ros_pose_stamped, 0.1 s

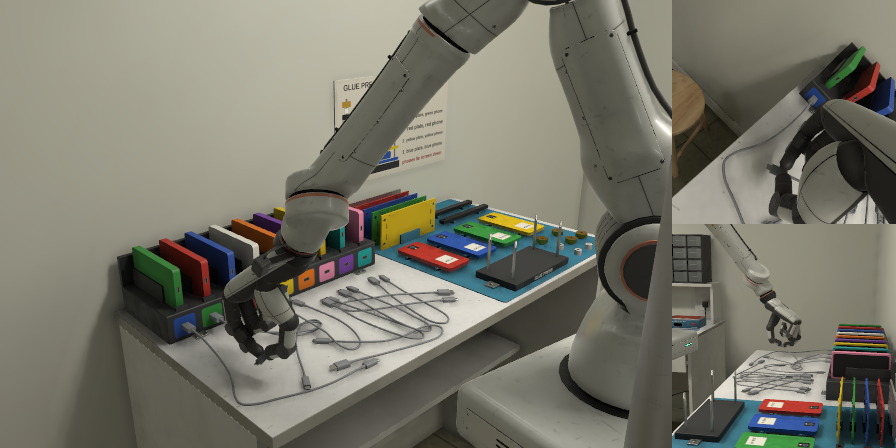R 478 307 37, -12 -7 -99, 92 36 -14, 0, tips 24 53 155, 26 80 157, 9 64 89, -14 61 79, -31 59 72. Base. Camera -317 684 572, 79 -51 -34, -55 -84 -2
pose: {position: {x: 0.4778, y: 0.3068, z: 0.0373}, orientation: {x: -0.564, y: -0.823, z: 0.063, w: 0.029}}
gripper: {position: 0.0000}
thumb: {thumb_x: 0.0236, thumb_y: 0.0525, thumb_z: 0.1545}
index: {index_x: 0.0259, index_y: 0.0798, index_z: 0.1569}
middle: {middle_x: 0.0093, middle_y: 0.0642, middle_z: 0.0891}
ring: {ring_x: -0.0143, ring_y: 0.0611, ring_z: 0.0795}
little: {little_x: -0.0311, little_y: 0.0591, little_z: 0.0722}
base: {forward: 0.0000, left: 0.0000, turn_left: 0.000}

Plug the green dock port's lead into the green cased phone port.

pose: {position: {x: 0.4824, y: 0.3083, z: 0.0469}, orientation: {x: -0.623, y: -0.775, z: 0.087, w: 0.057}}
thumb: {thumb_x: 0.0287, thumb_y: 0.0798, thumb_z: 0.1385}
index: {index_x: 0.0318, index_y: 0.0536, index_z: 0.1391}
middle: {middle_x: 0.0094, middle_y: 0.0638, middle_z: 0.0895}
ring: {ring_x: -0.0146, ring_y: 0.0608, ring_z: 0.0795}
little: {little_x: -0.0304, little_y: 0.0588, little_z: 0.0727}
base: {forward: 0.0001, left: 0.0001, turn_left: 0.000}
